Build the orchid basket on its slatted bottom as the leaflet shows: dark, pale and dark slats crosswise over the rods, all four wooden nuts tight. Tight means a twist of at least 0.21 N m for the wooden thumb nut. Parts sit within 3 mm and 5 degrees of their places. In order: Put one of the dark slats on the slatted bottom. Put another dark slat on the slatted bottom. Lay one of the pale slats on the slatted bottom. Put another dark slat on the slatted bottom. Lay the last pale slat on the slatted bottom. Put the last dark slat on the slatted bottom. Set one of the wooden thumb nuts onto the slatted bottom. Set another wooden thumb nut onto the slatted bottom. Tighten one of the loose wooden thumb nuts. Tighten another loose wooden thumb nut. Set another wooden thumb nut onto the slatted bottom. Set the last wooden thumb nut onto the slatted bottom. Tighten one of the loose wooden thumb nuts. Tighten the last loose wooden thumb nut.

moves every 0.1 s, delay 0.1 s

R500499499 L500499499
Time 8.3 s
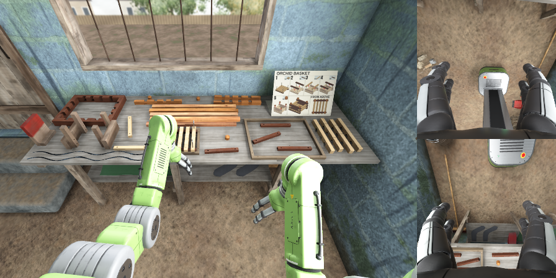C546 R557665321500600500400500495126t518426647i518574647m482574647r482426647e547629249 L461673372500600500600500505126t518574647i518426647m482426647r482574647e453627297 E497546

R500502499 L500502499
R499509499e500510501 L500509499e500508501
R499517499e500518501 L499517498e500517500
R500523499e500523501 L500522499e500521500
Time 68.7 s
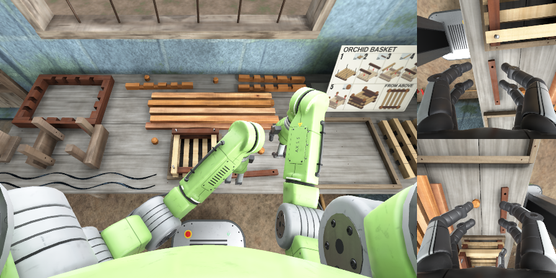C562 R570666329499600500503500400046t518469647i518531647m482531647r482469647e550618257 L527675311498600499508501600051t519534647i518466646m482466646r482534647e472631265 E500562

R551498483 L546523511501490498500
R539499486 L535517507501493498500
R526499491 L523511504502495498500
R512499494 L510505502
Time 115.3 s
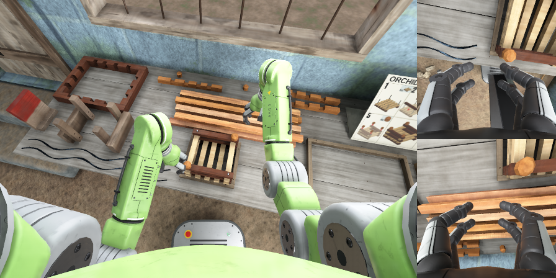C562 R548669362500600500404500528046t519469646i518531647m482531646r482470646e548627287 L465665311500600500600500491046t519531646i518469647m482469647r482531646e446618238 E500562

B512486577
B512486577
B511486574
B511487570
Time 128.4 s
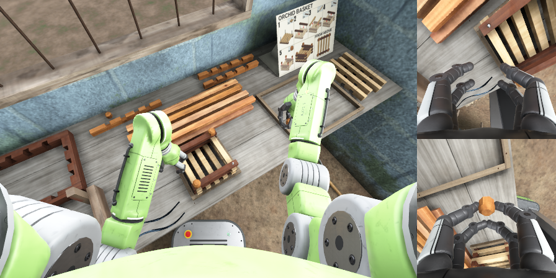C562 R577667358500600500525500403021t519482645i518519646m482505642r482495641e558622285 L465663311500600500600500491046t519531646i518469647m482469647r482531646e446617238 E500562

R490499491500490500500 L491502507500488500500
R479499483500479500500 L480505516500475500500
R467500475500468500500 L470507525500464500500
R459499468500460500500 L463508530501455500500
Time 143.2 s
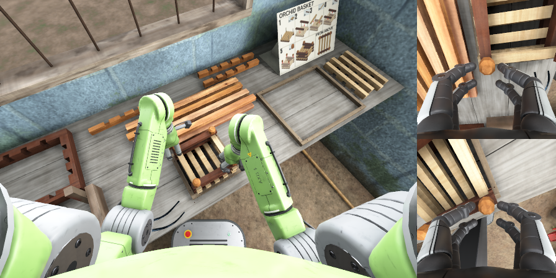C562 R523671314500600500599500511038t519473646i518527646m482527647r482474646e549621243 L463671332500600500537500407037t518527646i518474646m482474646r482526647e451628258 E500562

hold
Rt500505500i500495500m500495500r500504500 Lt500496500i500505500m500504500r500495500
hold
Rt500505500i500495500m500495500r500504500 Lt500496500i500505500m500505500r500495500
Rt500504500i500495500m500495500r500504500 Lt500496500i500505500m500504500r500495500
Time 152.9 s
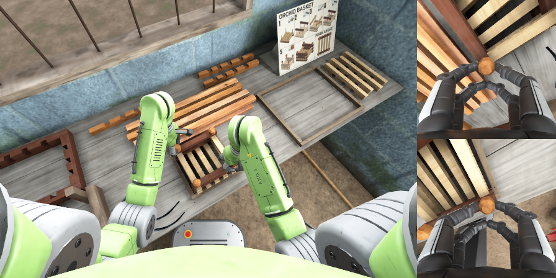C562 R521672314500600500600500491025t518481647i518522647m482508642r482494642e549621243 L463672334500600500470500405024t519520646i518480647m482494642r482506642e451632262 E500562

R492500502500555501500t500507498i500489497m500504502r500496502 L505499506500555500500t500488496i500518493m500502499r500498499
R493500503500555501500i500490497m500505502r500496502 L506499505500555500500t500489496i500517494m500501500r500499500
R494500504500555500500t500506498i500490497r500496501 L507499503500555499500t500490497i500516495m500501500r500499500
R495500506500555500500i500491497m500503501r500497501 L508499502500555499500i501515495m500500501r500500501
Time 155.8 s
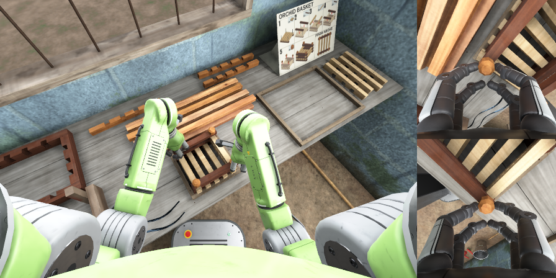C562 R526672318500600500521500598025t518480647i518521647m482509643r482493643e547637249 L466672329500600500591500459024t518520647i518480647m482491643r482510643e450617254 E500562

R500499501500487500500t500499500i500501500m500501500r500500499 L502499498501488499500t500501500i500499500m500499500r500501500
R500499502500480500500t500499500i500502500m500502500r500498499 L503499498501481499500t500501500i500499500
R499500504500470500500t500499500i500502500m500503501r500497500 L505499498500470500500t500502500i500499500m500497500r500503500
R499500506500457500500t500498500i500503500m500503501r500496501 L507499499500457500500t500503500i500498500m500497500r500503500
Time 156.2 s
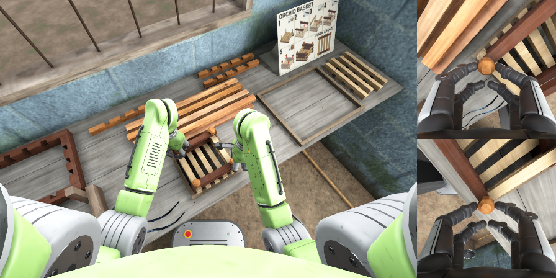C562 R526672319500600500498500600029t518478647i518523647m482510642r482492642e547637249 L467672329500600500598500481029t518522647i518477647m482490643r482510643e450618253 E500562

R498499507500448500500t500494500i500505500m500511502r500488503 L508500500500448500500t500506500i500494500m500488502r500511502
R496499506500445500500i500503500m500512503r500486504 L508500501500445500500t500504500m500487503r500512503
R494500505501445500500t500498500m500511503r500488503 L508499503500445500500i500498500m500489503r500511503
R493499504501445500500m500507502r500492502 L506499505500445500500m500493501r500507501
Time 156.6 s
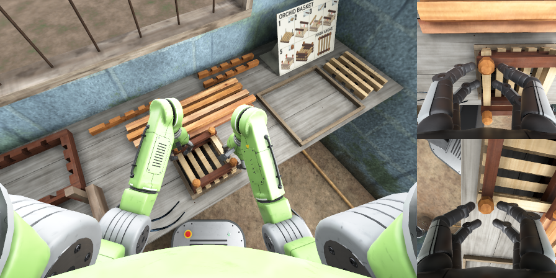C562 R525672322500600500428500569039t518472647i518527647m482521645r482480645e546634252 L470672329500600500583500556039t518527647i518472647m482479645r482521645e451622255 E500562

R493499503500446500500 L505499506500446500500r500504501
R492499501500446500500t500501499 L504499507500446500500m500498500
R491499499500446501500 L502499507500445500500
R492499497500446500500m500501500r500499500 L500499507500445500500
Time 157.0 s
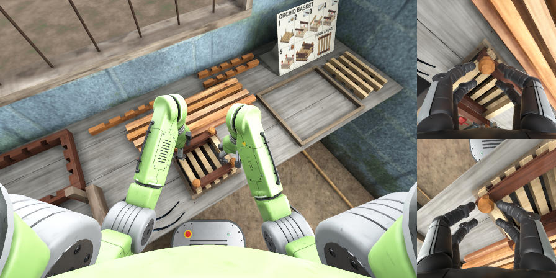C562 R522672323500600500400500493037t518473647i518527647m482526646r482474647e545631253 L472672332500600500514500599039t518527647i518473647m482474646r482526647e452625259 E500562

R493499496501445500500 L498500507500446500500
R493500494500445500500 L496499507501446500500
R494500493500446500500 L495499506501445500500
R496499492500446500500 L494500505500446500500
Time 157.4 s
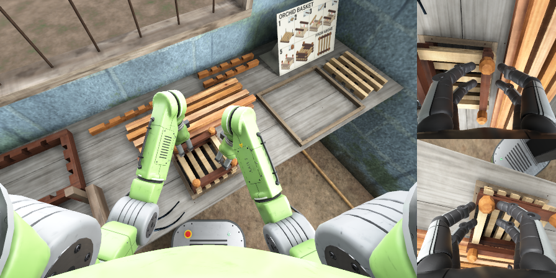C562 R518672322500600500438500421037t518474646i518527647m482526646r482474647e545627252 L471672336500600500436500577038t518527647i518473647m482474646r482526647e453629263 E500562

R498499491500446500500 L493499503500446500500
R499500490500445500500 L492499501500445500500
R500500490500445501500 L492499500500445499500
R503499491500445501500 L492500499500445499500
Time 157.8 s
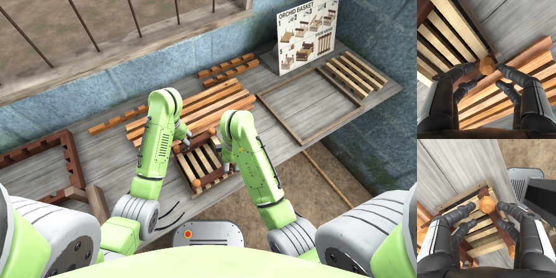C562 R517672318500600500517500401037t518474646i518527647m482526646r482474647e547624249 L468672337500600500400500504038t518527647i518473647m482474646r482526647e453632265 E500562

R505499492500446500500e502496495 L492500497500446500500e498500497
R505500493501446500500e501501497 L493499495500446500500e498496494
R506500494501445500500e502503496 L494499493500446500500e498498493
R508500495500445500500e501503497 L495500492500445500500e498500493
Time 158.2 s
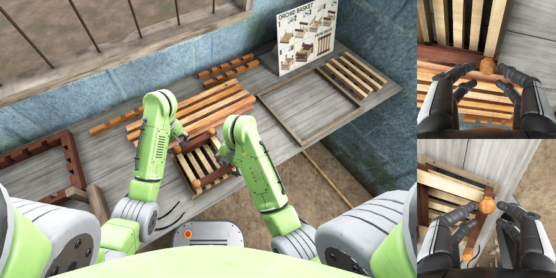C562 R519673315500600500584500446037t518474646i518527647m482526646r482474647e548623245 L465673336501600500429501429038t518527647i518473647m482474646r482526647e452634264 E500562

R509499497500445500500e500502499 L496499492500445500500e499500493
R509500499500446500500e500502499 L498499491500446500500e499500493
R508500500500450500500 L500500492500450500500
R506499501500459500500 L501500493500459500500
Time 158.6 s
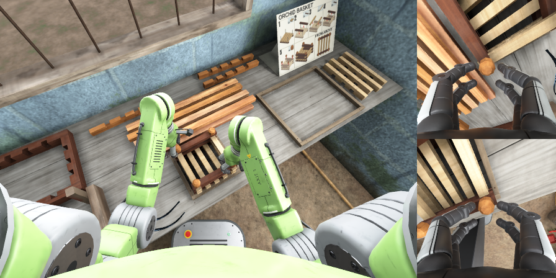C562 R523673315500600500597500525037t518474646i518527647m482526646r482474647e549624243 L463673333500600501504501400038t518527647i518473647m482474646r482526647e451634261 E500562

R503499501501473500500 L501499495500473500500
R501500500501488500500 L500499497500488500500
R501500499500497500500
hold
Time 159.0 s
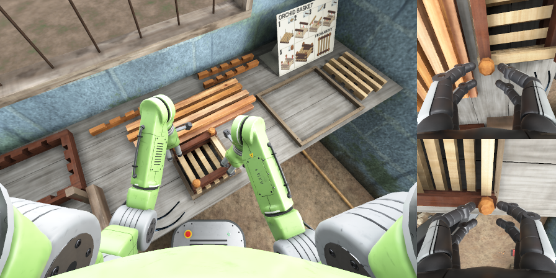C562 R524673315500600500583500556037t518474646i518527647m482526646r482474647e549623243 L463673332500600501537501407038t518527647i518473647m482474646r482526647e451635260 E500562

R500499499
Rt500504500i500495500m500495500r500505500 Lt501494500i500506500m500504501r500495500
hold
Rt500504500i500495500m500495500r500505500 Lt500494500i500506500m500505500r500495500
Rt500504500i500494500m500495500r500505500 Lt500495500i500506500m500506500r500495500
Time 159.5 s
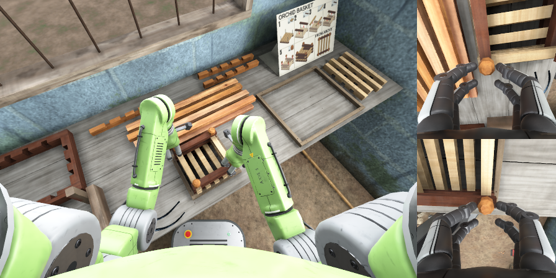C562 R524673315500600500583500556031t518477646i518523647m482523646r482477647e549622243 L463673332500600500536500407030t519523647i518477647m482476647r482523647e451635260 E500562

Rt500504500m500496500r500504500 Lt500494498i500508498m500507498r500493498
Rt500509497i500486495m500488496r500513495 Lt500487495i500518493m500516494r500484494
Rt500518492i500473487m500476488r500525488 Lt500483492i500525488m500521490r500479490
Rt500522490i500468484m500473486r500527486 Lt500486494i500521491m500513494r500487494
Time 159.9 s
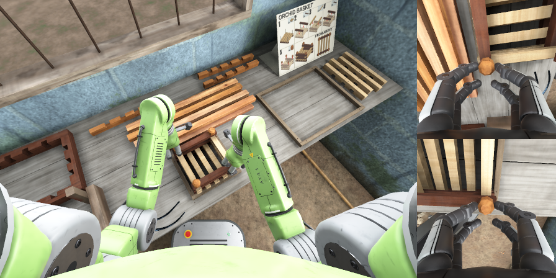C562 R524673315500600500583500556026t518479647i518520647m482516646r482484646e549622243 L463673332500600500536500407025t518520647i518479647m482486645r482514645e451635260 E500562

R499499499500507500500t500519492i500472487m500486493r500514493 L500499500500507500500t500488495i500518493m500502499r500498499
R497499498500519500500t500517493i500475488m500491496r500509496 L499499501500519500500t500489496i500516494m500500501r500500501
R495499497500533500500t500515494i500476490m500492497r500507497 L499499503500533500500i500515494
R493499497500545500500t500514494i500478490m500493497r500506497 L500499506500545500500
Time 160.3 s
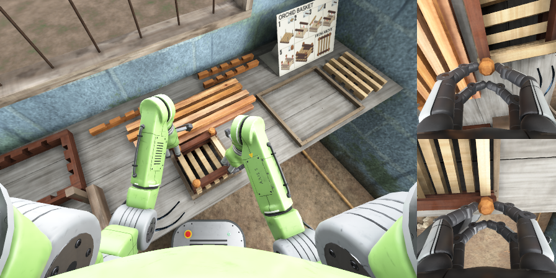C562 R524673315500600500590500544024t518480646i518519646m482506641r482495641e549623243 L463673332500600500524500403024t519520646i518480647m482493642r482507642e451635260 E500562

R492499498500553500500t500513495i500479491m500494498r500506498 L501499507500552500500t500490497i500515495m500500499r500500499
R491499500500555500500m500495498r500505498 L503499507500555500500i500514495m500499500r500501500
R492499502500555500500i500480492 L505499506500555500500
R492499504500555500500t500512496r500505498 L506499505500555500500i500513495
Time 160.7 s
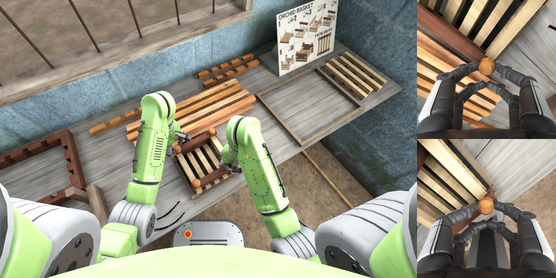C562 R521673314500600500596500471024t518480646i518520646m482506642r482494641e548627245 L464673335500600500451500413025t519520647i518480646m482492642r482507642e451632262 E500562

R494499505500555500500m500495498r500504498 L507499504500555499500
R495499506500555500500 L508499502500555499500
R496499507500555499500 L509499500500555500500
R498499508500555499500t500511496i500481492m500496498 L509499499501555500500
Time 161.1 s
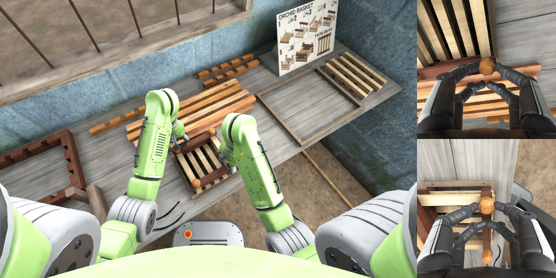C562 R518673317500600500542500409024t518480646i518520646m482506642r482494642e547631248 L467673337500600500402500478025t519521647i518480646m482492642r482508642e452629264 E500562

R500499508500555500500r500503498 L509499497500555499500e501490497
R502499508501555500500m500497498 L509499495500555500500e501489496
R503499507501555500500 L508499494500555500500e500491494
R505499506500555500500r500504499 L506499492500555499500i500511496e499492493
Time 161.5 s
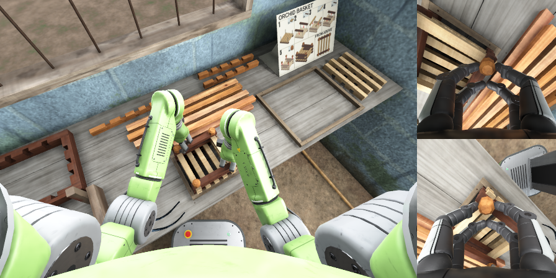C562 R518673320500600500460500408024t518480646i518520646m482506641r482494641e545635252 L470673337500600500419500558025t519521647i518481646m482492642r482508642e453625263 E500562

R506499506500555500500t500512495i500480492m500495498r500505498 L505499491500555499500
R507499504500554500500t500513495i500479492m500494498r500506498 L503500491500554500500
R508499502500555500500 L501499491500554500500
R508499501500555500500t500514494m500494497r500506497 L500499491500555500500t499490496r500501500
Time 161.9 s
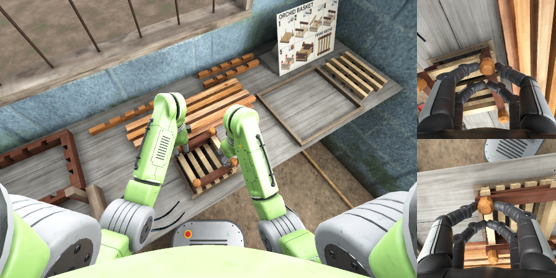C562 R521673323500600500405500468024t518479646i518519646m482506641r482494641e545637255 L472672334500600500489500599025t519521647i518480646m482492642r482508642e452621260 E500562

R508499499500555500500t500514495 L498500491500555500500
R508499497500555500500 L496499491500555500500
R508499495500555500500 L495499492500555500500t500489496i500515496m500501500r500498500
R507499493500555500500 L494500493500555500500t500488496i500517495m500503499r500496499e498496494
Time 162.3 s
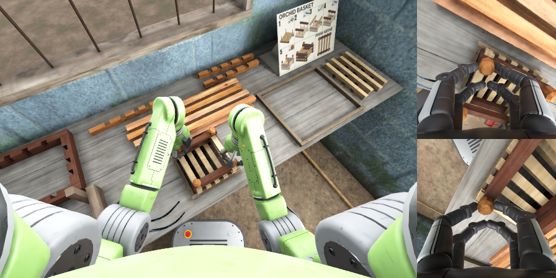C562 R524673322500600500413500549024t518479646i518519646m482506641r482494641e545638254 L471672330500600500567500574025t519520647i518479646m482492642r482509642e451617256 E500562

R505499492500556500500 L493499495500555500500t500488495i500517494e498501496
R504499491500555500500 L492499497500555500500r500498499e499500497
R502499492500550500500 L492500498500550500500t500489496i500515495m500501500r500500499e499500499
R500499493500541500500 L494500499500541500500e499501500
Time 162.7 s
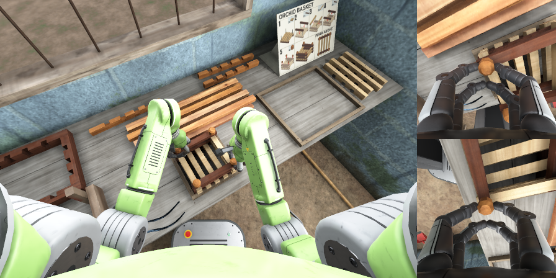C562 R526673320500600500478500598024t518479646i518519646m482506641r482494641e546638251 L468673329500600500600500500024t519520646i518479646m482493642r482507642e450617254 E500562

R500499494500528500500 L496499500500527500500
L498499499500512500500
R500499498500503500500
R500499499i499481492m500495498r500505498
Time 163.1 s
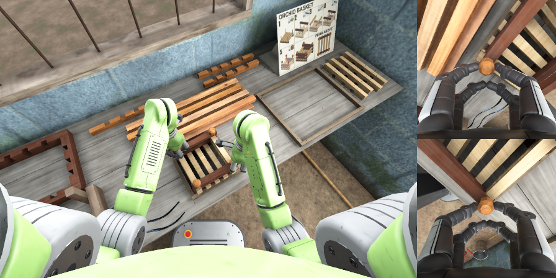C562 R526673318500600500521500598024t518479646i518519646m482506641r482494641e547638249 L466673329500600500591500459024t519520646i518479646m482493642r482507641e450616254 E500562

Re502485494
hold
hold
R500499500501496500500t500507498i499490497m500497499r500502499 L500499498500496500500t500494498i500508498
R500499500501491500500t500501500i500499500m500499500r500501500 L501499498500491500500t500499500i500501500m500501500r500499500
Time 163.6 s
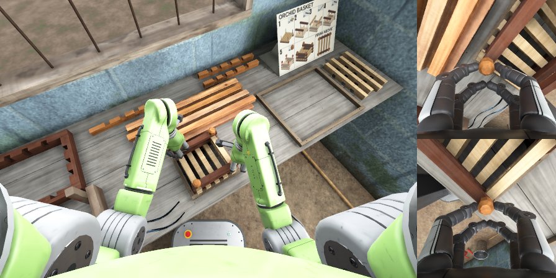C562 R526673318500600500519500598025t518479646i518519646m482507642r482494642e547638249 L466673329500600500592500461025t519520646i518479646m482493642r482507641e450617253 E500562

R501499501500484500500t500499500i500501500m500501500r500499500 L502500498500484500500t500501500i500499500m500499500r500501500
R500499502500476500500t500499500i500501500m500502500r500498500 L504500498500477500500t500502500i500499500m500498500r500502500
R499499505500463500500t500498500i500501500m500502500r500498500 L506499499500464500500i500498499m500497500r500503500
R498500507500452500500t500497500i500502500m500503500r500497500 L507499500500452500500t500502499i500498499m500496500r500503500
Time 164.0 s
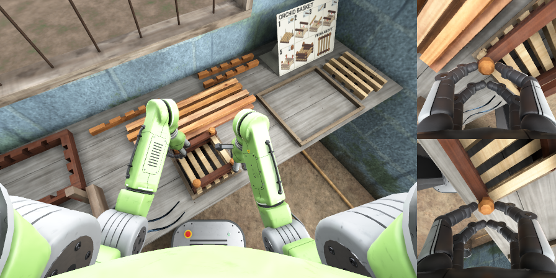C562 R526673319500600500490500600029t518477646i518522647m482508642r482492642e547637250 L467673329500600500599500488029t519522647i518477647m482492642r482509641e450618254 E500562

R497500506500447500500t500494500i500505500m500512503r500488503 L508499501501447500500t500505500i500494500m500488502r500511503
R496499505501446500500t500496500m500514504r500485504 L508499502500446500500t500504500i500496500m500486503r500513504
R494499504501446500500t500499500m500513503r500487503 L507499504500446500500i500498500m500488503r500512503
R493499503500446500500m500508502r500492502 L505499505500445500500t499501500m500492502r500508502
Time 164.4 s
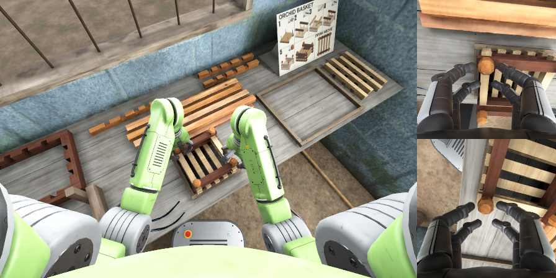C562 R525673322500600500421500562038t518472647i518526647m482520645r482480645e546634252 L471673330500600500578500563038t519526646i518473646m482480645r482520645e451622255 E500562

R492499502500446500500r500495501 L504499506500446500500
R492499500500446500500m500503501 L503500507500446500500r500503501
R492499498500446500500 L501500507500446500500
R492499497500446500500m500501500 L499499507500446500500
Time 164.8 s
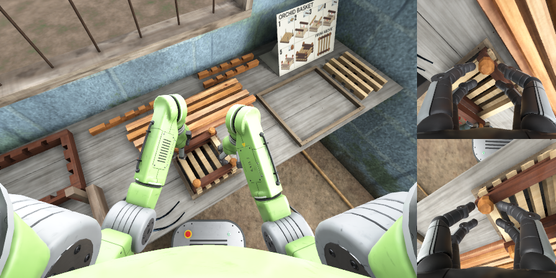C562 R521673323500600500401500484038t518473647i518527647m482526647r482474646e545631253 L472673333500600500506500600038t518527647i518473646m482474646r482526646e452625259 E500562

R493499495500446500500 L498499507500446500500
R494499494501446500500 L496499506500446500500
R495499492501446500500 L494499505500446500500
R496499491500446500500 L494499504500446500500
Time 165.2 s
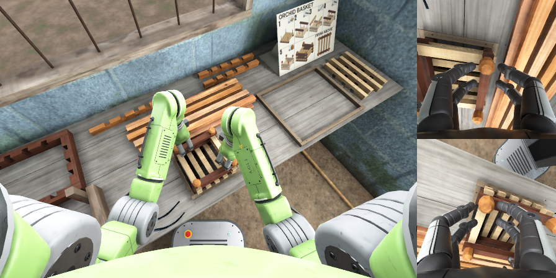C562 R518672321500600500445500417038t518473647i518527647m482526647r482474646e546628251 L471673336500600500431500572038t518527647i518473646m482474646r482526646e453629263 E500562

R498499491500445500500 L493499503500446500500
R500500491500445500500 L492500501500446500500
R502500491500446500500 L492500499500446500500
R503499491500446500500 L492499498500446500500
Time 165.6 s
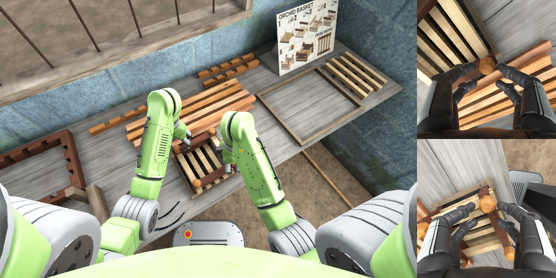C562 R518673318500600500525500403038t518473647i518527647m482527647r482474646e547624248 L468673337501600500400501498038t518527647i518473646m482474646r482526646e453632265 E500562

R505499492500446500500e502496495 L492499496500446500500e498501497
R506500493500446500500 L493499495500446500500e498499495
R507499495500446500500e502497495 L495499493500446500500e498500494
R508499496500447500500e501501498 L496500492500447500500e498500494
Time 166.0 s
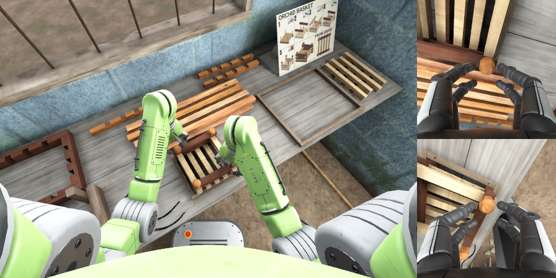C562 R520673315500600500588500452038t518473647i518527647m482527647r482474646e548623244 L464673336501600500434501425038t518527647i518473646m482474646r482526646e452634264 E500562

R507499498501455500500 L497500493500455500500e499500495
R505500498500465500500 L498499494500465500500
R503500499500481500500 L499500496500481500500
R501500500500494500500
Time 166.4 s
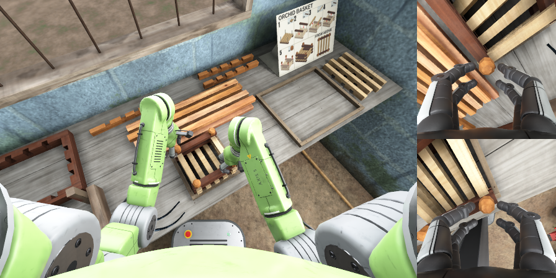C562 R522673314500600500599500512038t518473647i518527647m482527647r482474646e549622243 L463673334500600501489501401038t518527647i518473646m482474646r482526646e451635261 E500562

hold
R500499499 L500499499500500500500
Rt500503500i500496500m500497500r500502500 Lt500497500i500502500m500502500r500498500
R500499498500502500500t500508500i500491500m500492500r500508500 L500499499500502500500t500492500i500507500m500507500r500492500
R499500499500503500500t500512500i500488500m500488500r500512500 L500499500500503500500t500488500i500511500m500511500r500489500
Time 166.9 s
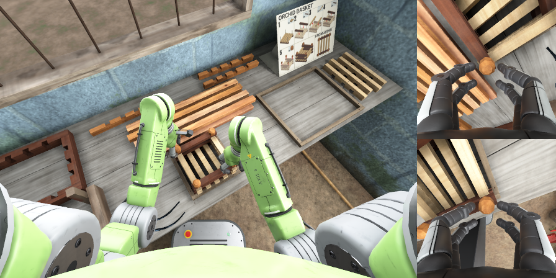C562 R523673314500600500599500514037t518474646i518526647m482526647r482474646e549622243 L463673333500600500491500400037t518526646i518473646m482474646r482526646e451635261 E500562

R499500499500503500500t500503499i500495498m500495499r500504499 L500500500500503500500t500495500i500511500m500510500r500490500
R499500499500504500500t500509496i500483493m500486494r500513495 L500500500500503500500t500501499i500499500m500504500r500495500
R499500499500504500500t500519491i500469484m500475487r500524487 L500500500500504500500t500493498i500507498m500504499r500495499
R499499499500503500500t500524488i500463480m500471483r500530483 L500500500500504500500t500482493i500521491m500517492r500482492
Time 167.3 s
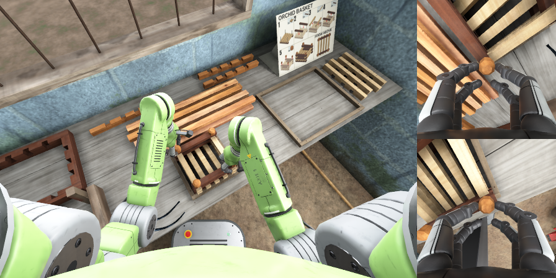C562 R522673314500600500600500508026t518479646i518521647m482515645r482485645e549622243 L463673334500600500486500401027t518522647i518479647m482485646r482515646e451635262 E500562

R499499499501503500500m500481489r500520489 L500499500500503500500t500473488i500534483m500530483r500471483
R499499499501505500500t501527488i500461480m500480489r500521489 L500499500500505500500t500470486i500538479m500529482r500472482
R498499499500514500500t501526488 L501499501500515500500t500472487i500538480m500523486r500477486
R496499500500526500500 L501500503500528500500m500522487r500478487
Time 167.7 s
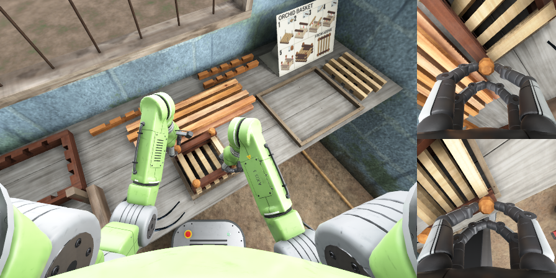C562 R522673314500600500600500502023t518481645i518520646m482505640r482495641e549622243 L463673334500600500480500402023t518519646i518480646m482495641r482505642e451635262 E500562

R494500501500538500500i500461479m500479488 L503500505500542500500t500474488i500537481m500521488r500479487
R493500502500547500500 L505500506501551500500i500536482r500479488
R493500504500552500500 L507500505501556500500
R494500505500552500500 L508501504500557500500t500474488i500535482m500520488r500480488
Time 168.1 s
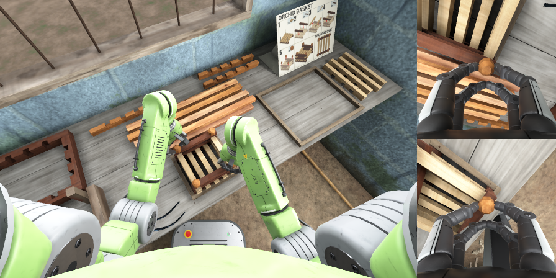C562 R519674315500600500582500442023t519481646i518520646m482505641r482495641e548626246 L465674337500600500422500438023t518519646i518480646m482495642r482505642e452632264 E500562

R495500506500553500500 L509501502500557500500
R496501507500553500500 L510501500500557500500t500475488m500519489
R498501507500552500500 L510501498500557500500
R500501508501552501500 L510501496500557499500
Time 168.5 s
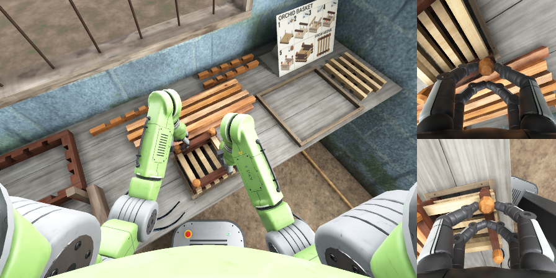C562 R518674318500600500524500403023t519481645i518520646m482505641r482495641e547629249 L468674338499600500400499509023t518519646i518480646m482495642r482505642e453629265 E500562

R501501508501552501500 L509501494500557499500
R503501507500552500500 L508501493500556500500t500474488m500520488
R504501506500552500500 L506501492500552500500
R506501506500552500500 L505501491500547499500
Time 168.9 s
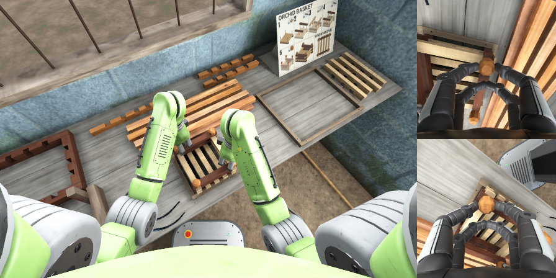C562 R518674321500600500448500415023t519481646i518520646m482505641r482495641e545633252 L471674336499600500443499582023t519519646i518480646m482495642r482505642e453626263 E500562

R507501504500553501500 L503501491499544499500
R507501503500552500500 L502501491499542500500
R507501501500548500500 L501501491500541500500
R507501500501544500500 L500501491500541499500
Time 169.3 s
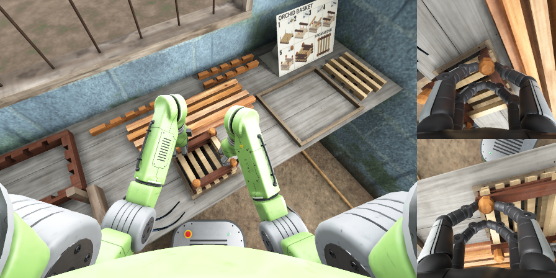C562 R521674323500600500403500478023t519481646i518520646m482505641r482495641e545636254 L472674333499600500508500600023t519519646i518480646m482495642r482505642e452624260 E500562

R506501499500542500500 L499501492499541499500
R506501498500542500500 L497501492499541500500
R506501497500541500500 L497501493500541500500
R506501496500541500500i501462480 L496502494500541500500
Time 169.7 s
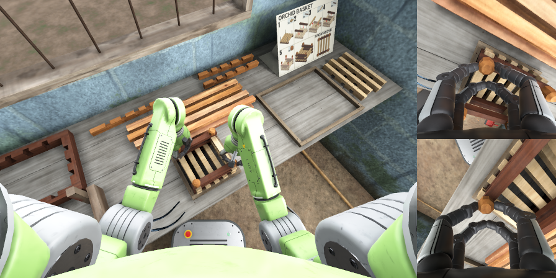C562 R524674323500600500409500541023t519480646i518519646m482505641r482495641e545638254 L471674331500600500565500576023t519519646i518480646m482495642r482505642e451622257 E500562

R505501495500542500500i501462480 L495501494499541500500
R504501495500542500500i501462480 L495501495499538500500i501535482
R503501494500541500500i501462480 L497502497499524500500i501535482
R502501493500541500500i501462480 Li502535482
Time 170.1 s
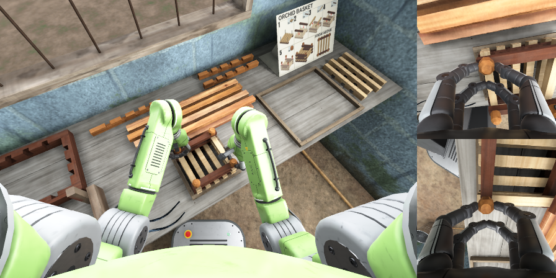C562 R526674321500600500451500587023t518480646i518519646m482505641r482495641e546639252 L469674329500600500597500526023t520519646i518480646m482495642r482505642e451619255 E500562

R501501493500542499500i502462480 L500501498500502500500i502535482
R501501493500539499500i502462480 Li502535482
R500501496500524500500i502462480 Li502535482
R500501498500509500500i502462480 Li502535482
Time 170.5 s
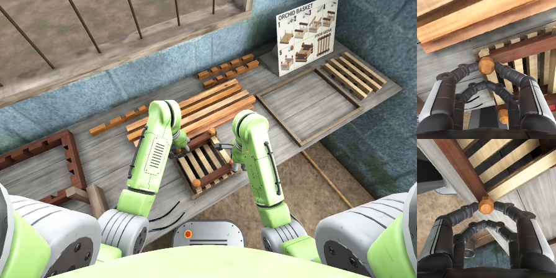C562 R526674318500600500509500600023t518480646i518519646m482505641r482495641e547639250 L468674329500600501598500519023t520519646i518480646m482495642r482505642e450619254 E500562

Ri502462480 Li502535482
R501501499i502462480 Li502535482m500520489
Rt500521491i501470486m500484491r500516491 Lt499480492i502527488m500515492r500484491
Rt500507498i500489497m500494498r500506498 Lt499493498i501510497m500505498r500494498
R501500499t500499500i500500501m500501500r500499500 L500500498t500501500i500500501m500499500r500501500
R501499499i500501500 Lt500501500i500499500r500501500
